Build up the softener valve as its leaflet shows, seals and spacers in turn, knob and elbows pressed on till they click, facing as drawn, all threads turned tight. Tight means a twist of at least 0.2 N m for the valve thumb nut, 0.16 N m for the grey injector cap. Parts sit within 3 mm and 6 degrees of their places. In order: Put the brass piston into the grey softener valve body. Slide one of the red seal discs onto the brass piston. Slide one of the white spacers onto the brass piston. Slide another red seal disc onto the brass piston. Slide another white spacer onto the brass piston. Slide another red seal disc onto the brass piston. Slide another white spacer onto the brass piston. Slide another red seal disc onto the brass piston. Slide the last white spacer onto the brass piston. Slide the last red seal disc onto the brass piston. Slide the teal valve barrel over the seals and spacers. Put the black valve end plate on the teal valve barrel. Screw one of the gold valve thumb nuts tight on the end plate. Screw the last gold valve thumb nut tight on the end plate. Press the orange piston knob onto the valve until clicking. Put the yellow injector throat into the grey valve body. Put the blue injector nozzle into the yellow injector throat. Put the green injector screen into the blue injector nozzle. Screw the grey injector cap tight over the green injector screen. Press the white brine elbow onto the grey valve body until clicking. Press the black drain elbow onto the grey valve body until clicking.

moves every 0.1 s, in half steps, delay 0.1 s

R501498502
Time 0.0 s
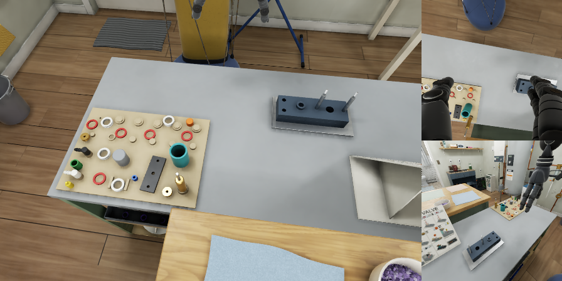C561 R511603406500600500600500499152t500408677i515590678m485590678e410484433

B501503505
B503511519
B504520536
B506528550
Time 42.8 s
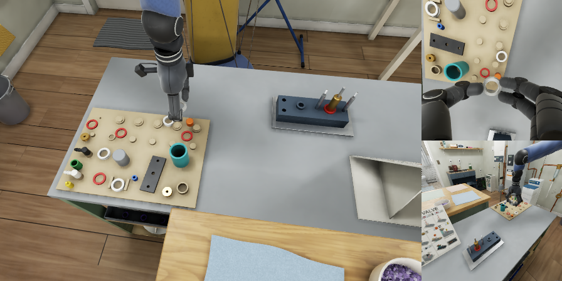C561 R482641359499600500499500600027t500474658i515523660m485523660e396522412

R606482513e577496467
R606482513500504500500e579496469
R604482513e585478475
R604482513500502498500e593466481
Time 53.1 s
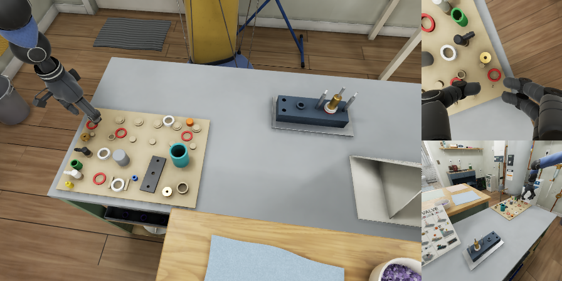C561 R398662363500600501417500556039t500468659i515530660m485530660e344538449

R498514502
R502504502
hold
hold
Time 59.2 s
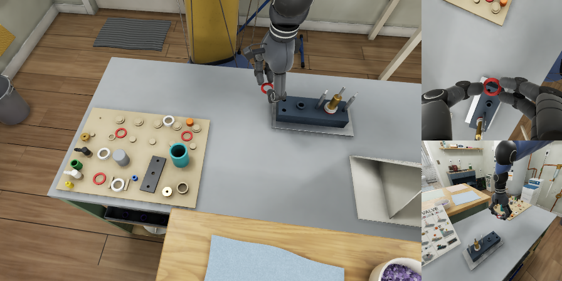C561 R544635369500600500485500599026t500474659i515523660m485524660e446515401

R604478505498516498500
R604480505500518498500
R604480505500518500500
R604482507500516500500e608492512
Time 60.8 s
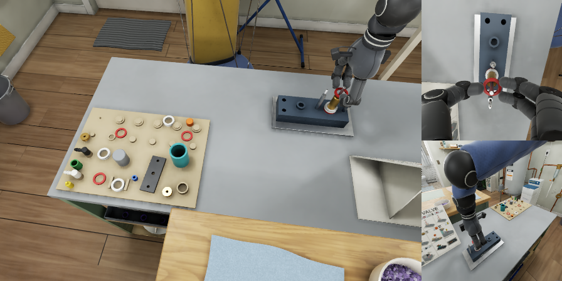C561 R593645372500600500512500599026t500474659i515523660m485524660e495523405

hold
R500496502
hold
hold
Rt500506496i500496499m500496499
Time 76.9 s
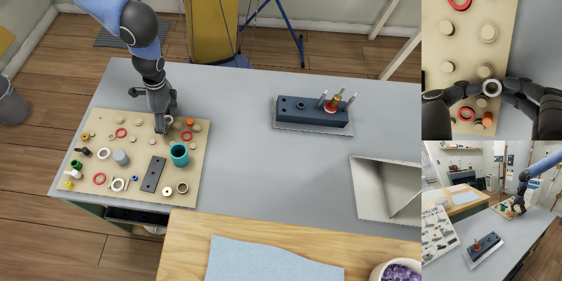C561 R461673367500600499507500600033t500472659i515531661m485525660e378540418

Rt500503499m500495500
Rt500499499i500499499m500500499
R502496502t500501499i500497499m500498499
R502490502t500502498i500496498m500497498
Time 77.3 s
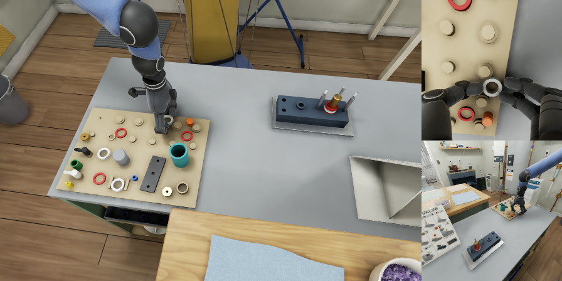C561 R461673367500600500507500600032t500473659i515531660m485524660e378540418

R500484502i500496499
R500470502t500503499i500496499m500497499
R504456502m500496499
R518444501t500503499
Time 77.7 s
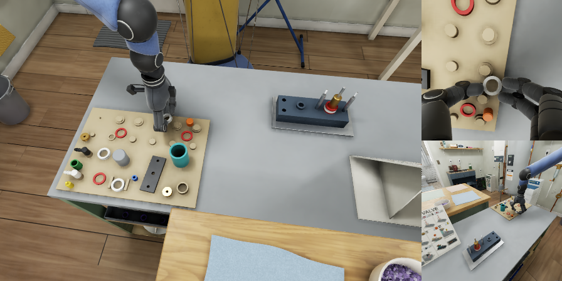C561 R461668367500600499507501600026t500475657i515526659m485521659e377537419

R532438503t500503499i500498500m500497499e518470493
R556442504t500501501i500498501m500498501
R576448504t500502501i500497501m500497501
R592460503502502502500t500503501i500497501m500497501
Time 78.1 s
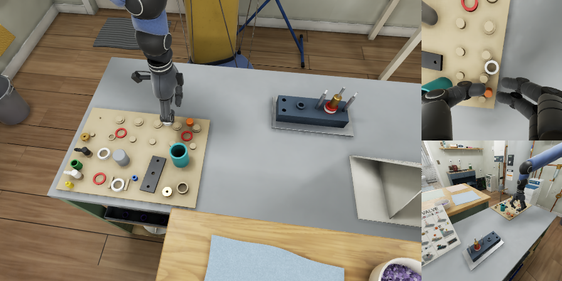C561 R473656367500600499507501600021t500478658i515524659m485518659e384531416

R568476504t500503501i500496501m500496501
R528492503t500503501i500496501m500495501
Rt500503500i500495500m500495500
Rt500503500i500495500m500495500
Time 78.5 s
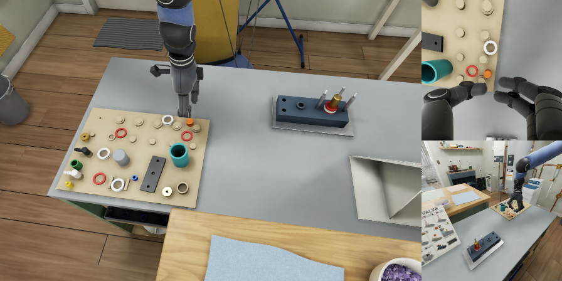C561 R481653367500600500508500600013t500481659i515520660m485513660e390530413

R502496502t500504500i500495500m500494500
Ri500495500m500495500
Rt500504500i500495500
Rt500504500i500495500
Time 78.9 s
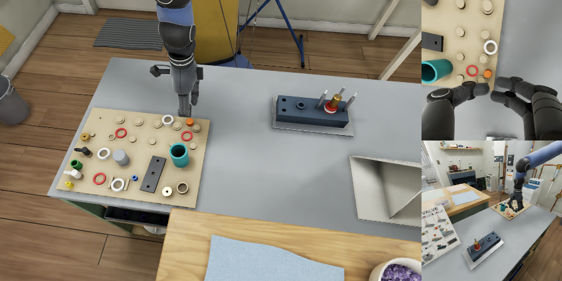C561 R482653367500600500508500600003t500485659i515514660m485507660e391530412

R500496504t500496500i500504500m500510500
R498490504t500486500i500514500m500519500
R496482502t500481502i500518500m500519500
R484480501m500515500
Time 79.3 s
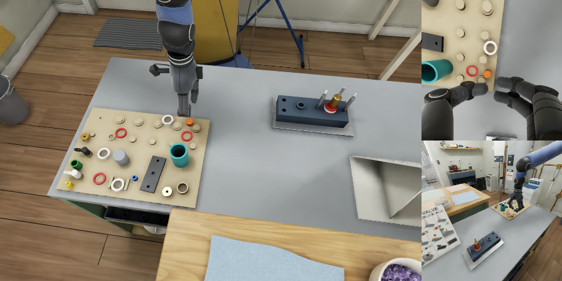C561 R481651367500600500508500600025t500475659i515523660m485522660e390529413

R468484501t500493501
R448500502
R436516502t500500499m500502500
R438532502500498500500t500500499e455522524
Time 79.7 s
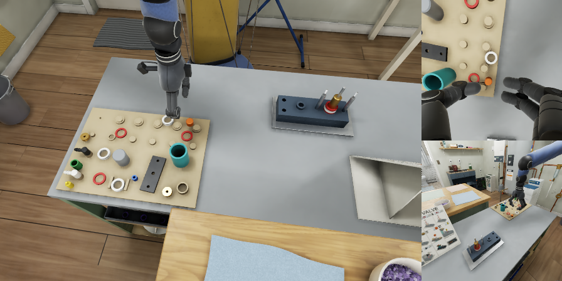C561 R470652367500600500508500600039t500468660i515530660m485529660e381531418

R450540502t500500499e467522517
R468542501498500500500e482520509
R482536503498500500500e488524504
R494524502e496518500
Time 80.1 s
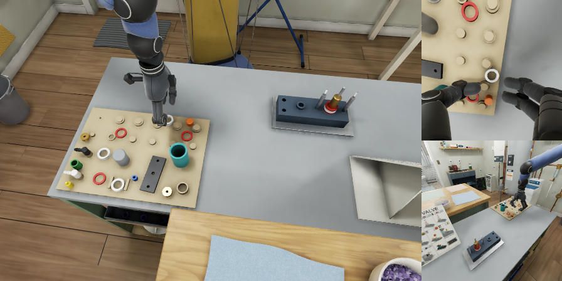C561 R462661367500600500507500600039t500468659i515530660m485530660e376535420

R498514504
hold
hold
R502496502
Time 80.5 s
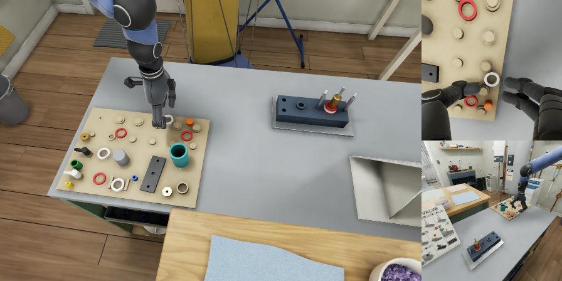C561 R462663367500600499507501600039t500468659i515530660m485530660e376536420

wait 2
R500510502
R500524502
R500532502
R500534502
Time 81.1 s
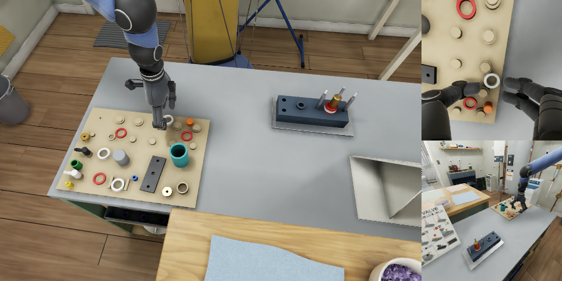C561 R462667367500600500507500600039t500468659i515530660m485530660e377538419

R500528504
R502518502
hold
hold
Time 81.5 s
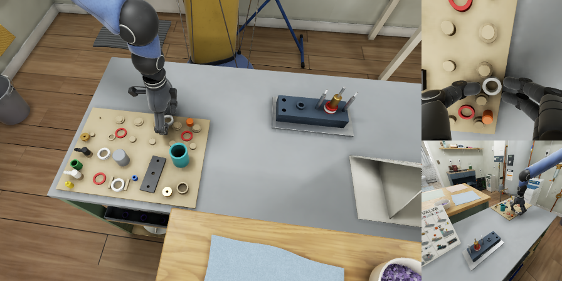C561 R462673367500600500507500600039t500468659i515530660m485530660e378541418

hold
R500498502t500505500i500495500m500495500
hold
Rt500505500i500495500m500495500
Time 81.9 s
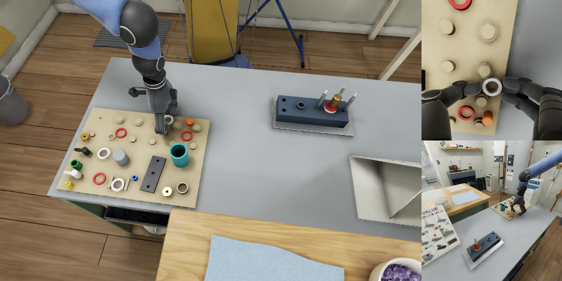C561 R461673367500600499507500600033t500472659i515527660m485527660e377541418

Rt500503500i500495500m500495500
R502496504t500502500i500495500m500495500
Rt500499500i500495500m500495500
Rt500499499i500499499m500499499
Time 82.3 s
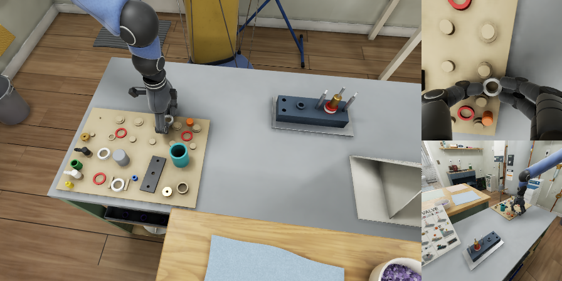C561 R462673367500600499507501600028t500473659i515523661m485523661e377541418

Rt500502498i500499498m500499498
Rt500505497i500498498m500498498
hold
R502494502t500505499i500496499m500496499
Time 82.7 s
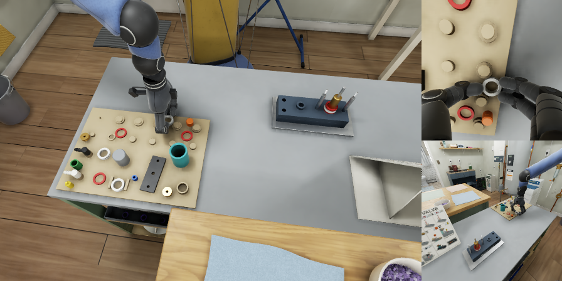C561 R462673367500600499507501600027t500473658i515523660m485523660e377541418

R502488502
R500476502m500495499
R500462502t500505498
R510450502e500478502
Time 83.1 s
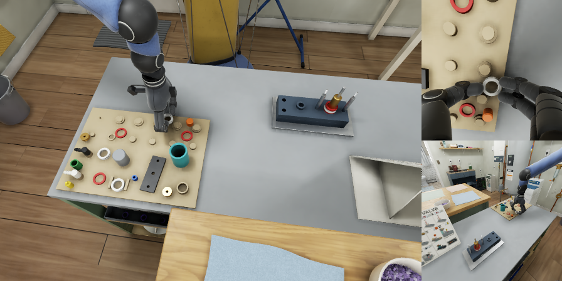C561 R461669367501600499507501600027t500474659i515523660m485523660e376539419

R524440503e512472496
R544438505e526474487
R566446504e543476477
R584456503e557482468
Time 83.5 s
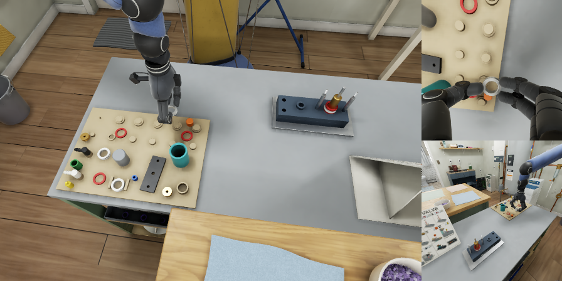C561 R470657367501600499507501600026t500474659i515523660m485523661e382532417

R596466503500502500500e573486462
R602470505e579486461
R604470507
R602472507
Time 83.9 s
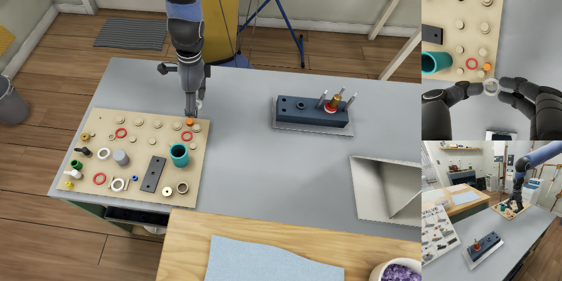C561 R492650368500600499508501600026t500474659i515523660m485523661e398529409

R602472505500502500500
R602472505e589482471
R604472505e595454479
R604470505e597458483
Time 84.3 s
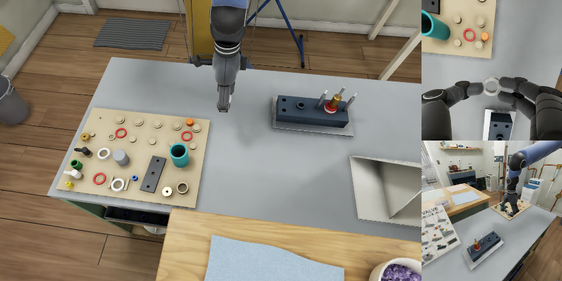C561 R515645369500600499509501600026t500474659i515523660m485523661e418522403

R602470505e591482483
R602472505500502498500e586492485
R600472505
R600472505
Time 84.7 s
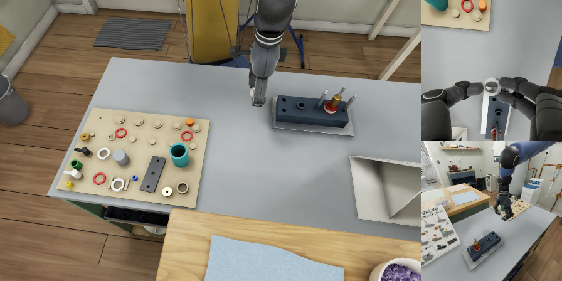C561 R537639370500600500510500600026t500474659i515523660m485523661e438518401

R602472505
R604472507
R604472507500502500500e604474507
R602472505e609462514
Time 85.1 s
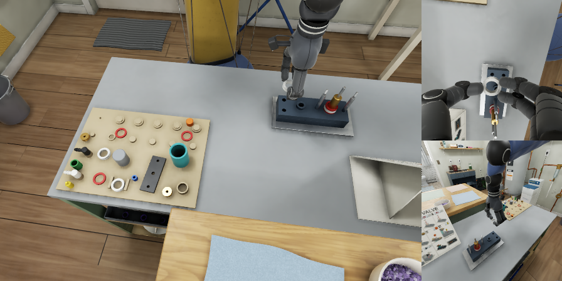C561 R559634371500600500510500599026t500474659i515523660m485523661e459515401

R602470505e603472517
R600474507
R598478505498502498500
R588492503
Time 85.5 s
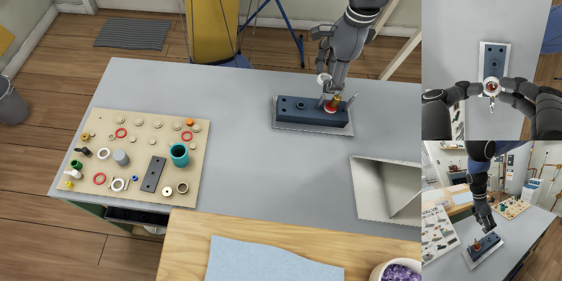C561 R581628372500600500511500599026t500474659i515523660m485523661e481511405

R572508504
R548526504498500500500
R524542503
R508548502
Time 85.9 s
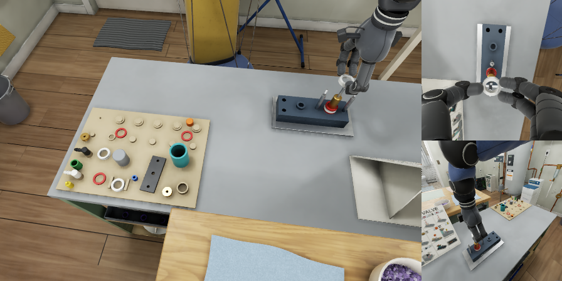C561 R593634372500600500512500599026t500474659i515523660m485523661e493516406

R502544502
R500536504
R500522504
R500512504
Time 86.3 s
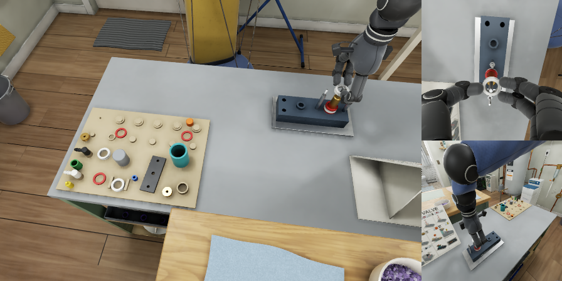C561 R593642372501600500512500599026t500474659i515523660m485523661e493522405

hold
Rm500495497
hold
hold
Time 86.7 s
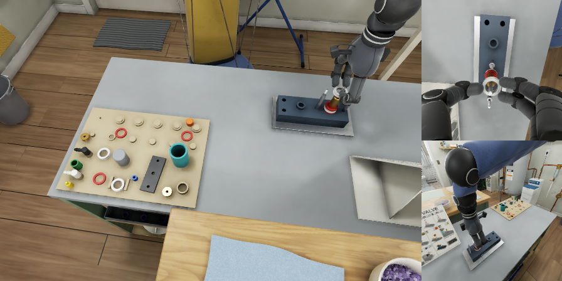C561 R593643372501600499512500599026t500474659i515523660m485523660e493522405

R502498502
hold
hold
hold
R502504502496500502500e512500504
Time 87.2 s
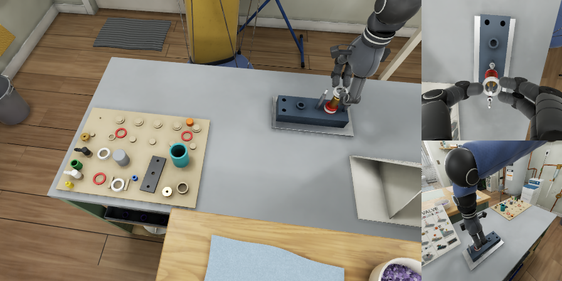C561 R593643372501600499512500599026t500474659i515522660m485523660e493522405

R502510502494500502500
R504514502494500500500
R502518502496500500500
R500524502
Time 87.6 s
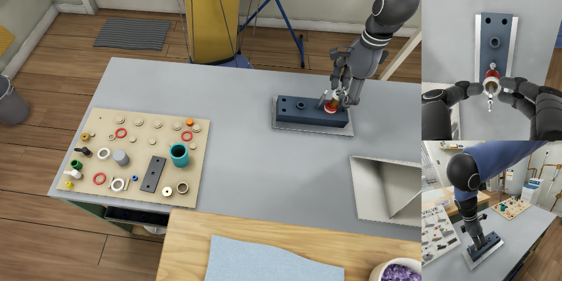C561 R593647372500600496512504599026t500474659i515522660m485523660e494523405

R500528502
R502534502
R502536504
R500530504
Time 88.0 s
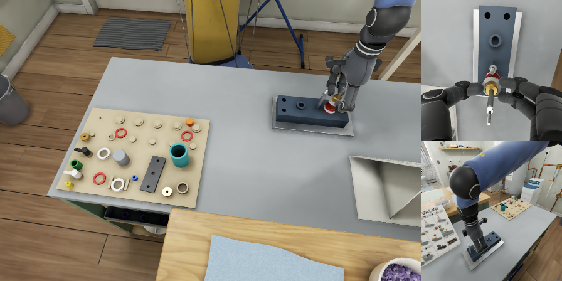C561 R593655372500600496512504599026t500473659i515522660m485522660e496528404

R500520502
hold
hold
hold
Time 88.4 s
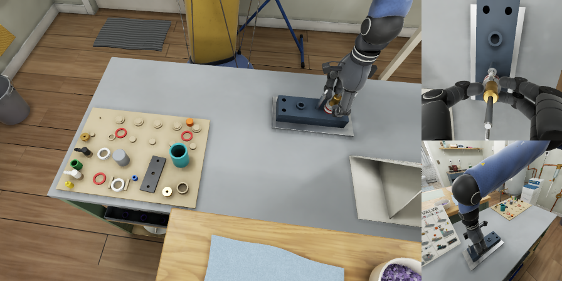C561 R593657372500600496512504599026t500473659i515522660m485522660e496530404

hold
Rt500502499i500498499m500498499
Rt500500499i500499500m500499500
Rt500498500i500502500m500502500
Rt500497500i500503500m500503500
R500490502t500496500i500505500m500505500
R502478502i500506500m500505500
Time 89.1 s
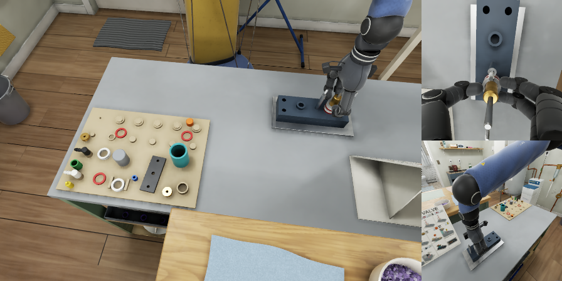C561 R593657372500600496512504599030t500471659i515524660m485524660e495530404

R502458502i500504500m500504500
R500440504500498500500e500462508
R496424502e494454508
R488418500500496502500e488454508
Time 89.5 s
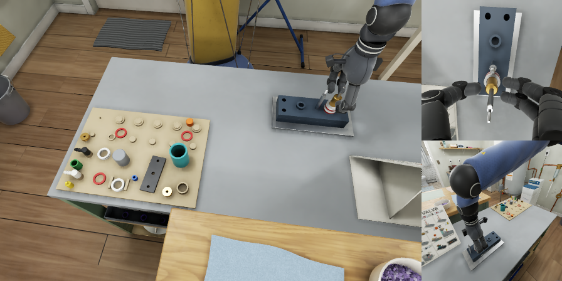C561 R593647372500600496511504599037t500469658i515529660m485529660e494521405

R470426497500488502500e474454505
R452444496502480502500
R432470490502472502500
R418492487502466502500
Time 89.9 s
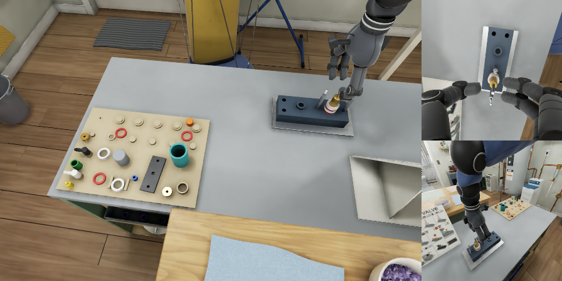C561 R584633370500600495499505600037t500469658i515529660m485529660e483512405

R412506487502464502500
R412510489502464502500e430488494
R412512489502464502500e430488496
R410512489502464502500e430492496
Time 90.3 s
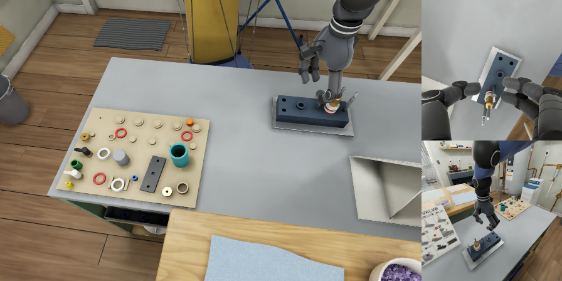C561 R565635367500600496472503596037t500469658i515529660m485529660e467508403

R410514487500464502500e432494498
R412514487500464502500e434496500
R412514489502464502500e434498502
R410512489502464502500e424514498
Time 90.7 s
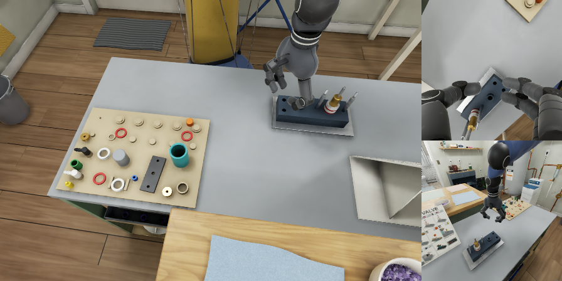C561 R545639363500600497446503584037t500469658i515529660m485529660e451506404

R412512487502464500500e418528497
R412514487502464500500e422522501
R410514487500464502500e420534501
R412512489500464502500e424532502
